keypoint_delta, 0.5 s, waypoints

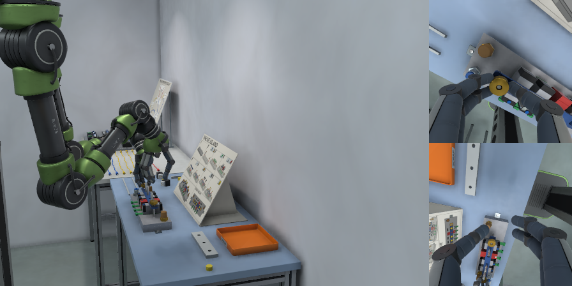R -189 428 1485, 2 100 1, -82 3 -57, 35, tips 0 -27 145, 12 25 147, -12 25 147. L -290 561 1833, -2 100 2, 70 3 -72, 20, tips 0 19 144, 12 -19 146, -12 -18 146. Base. Camera 1453, 0 21 98, 100 0 0

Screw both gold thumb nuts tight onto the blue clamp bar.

R464601634487498530513502493t500500501i500500500m500500500 L501501500488499510508500489t500488496i500512496m500509497 B500500500
